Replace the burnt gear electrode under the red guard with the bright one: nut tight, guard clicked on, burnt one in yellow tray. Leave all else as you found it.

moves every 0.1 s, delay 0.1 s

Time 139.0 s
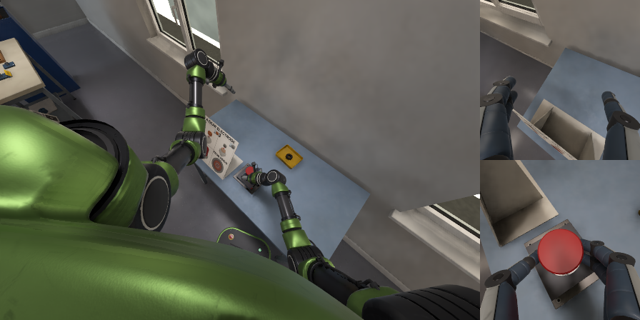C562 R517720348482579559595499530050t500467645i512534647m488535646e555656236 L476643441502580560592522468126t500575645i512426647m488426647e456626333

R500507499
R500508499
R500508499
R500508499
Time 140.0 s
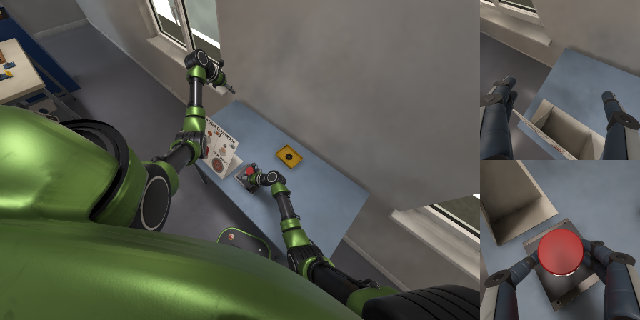C562 R517722348482578560595499530050t500467644i512534647m488535646e555656238 L476643442502580560592522468126t500575645i512426647m488426647e456626334

R500499499t500520496i500480495m500480496
R500497500
R500496500
hold
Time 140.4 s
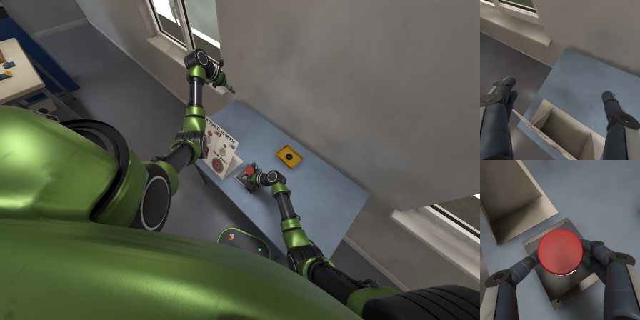C562 R517722347482579559595499530050t500467645i512534647m488534646e555656237 L476643442502580560592522468126t500575645i512426647m488426647e456626333

hold
R499497500
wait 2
R499498500t500511498i500490498m500490498
R499499500t500499500i500499500m500499500
R499499499t500498500i500501500m500501500
R500498499t500497500i500502500m500502500
R500494497t500496500i500503500m500503500
R502489494t500492500i500507500m500507500
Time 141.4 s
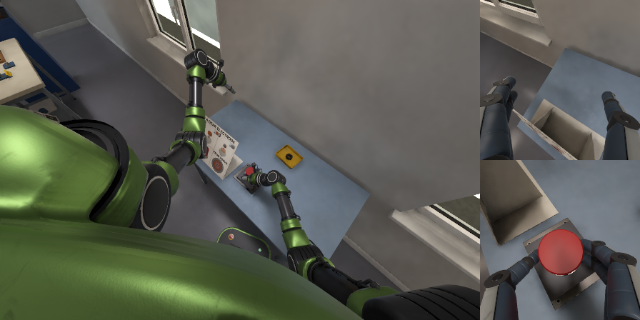C562 R517722347482579559595499530055t500465645i512536647m488537647e555656236 L476643441502580560592522468126t500575645i512426647m488426647e456626333

R503480489t500484500i500516500m500517500
R505470484t500479500i500520500m500520500
R507459479m500515500
R508453476
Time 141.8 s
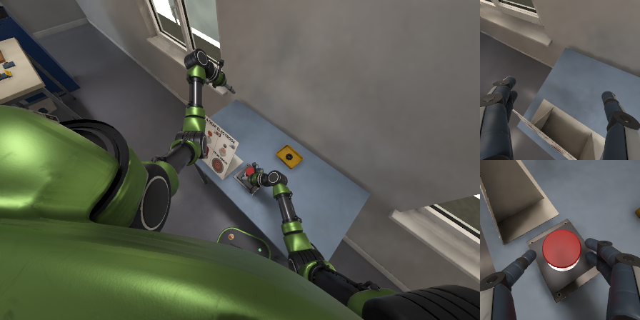C562 R518715344482579559595499530089t500447646i512553647m488554647e556656230 L476643441502580560592522468126t500575645i512426647m488426647e456626332

R508452476
R507457479
R505468484
R503479489
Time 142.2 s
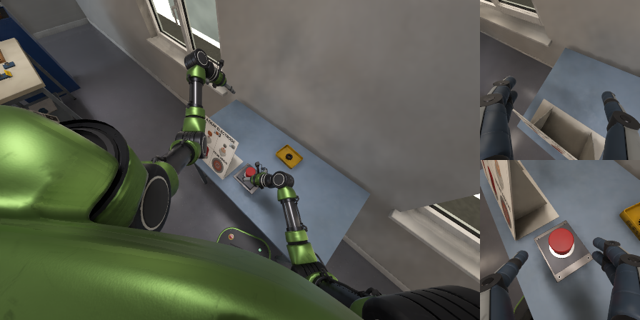C562 R520700337482579559595499530100t500441645i512558647m488558647e557657223 L476643441502580560592522468126t500575645i512426647m488426647e456626333

R502487493
hold
R501496497
hold
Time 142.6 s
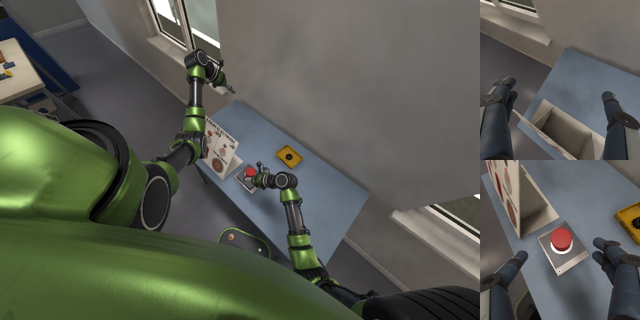C562 R521696335482579559595499530100t500441645i512558647m488558647e557657221 L476643441502580560592522468126t500575645i512426647m488426647e456626333

hold
hold
hold
hold
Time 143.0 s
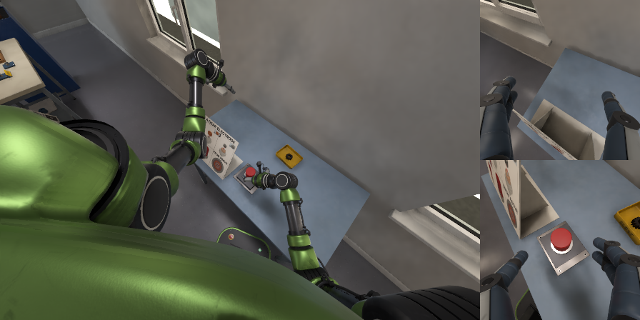C562 R521696335482579559595499530100t500441645i512558647m488558647e557657221 L476643441502580560592522468126t500575645i512426647m488426647e456626333

hold
hold
hold
hold
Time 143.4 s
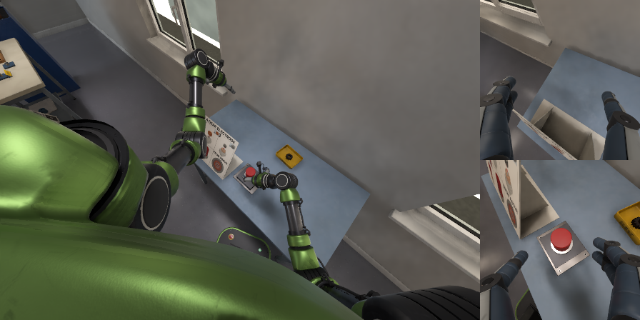C562 R521696335482579559595499530100t500441645i512558647m488558647e557657221 L476643441502580560592522468126t500575645i512426647m488426647e456626333

done
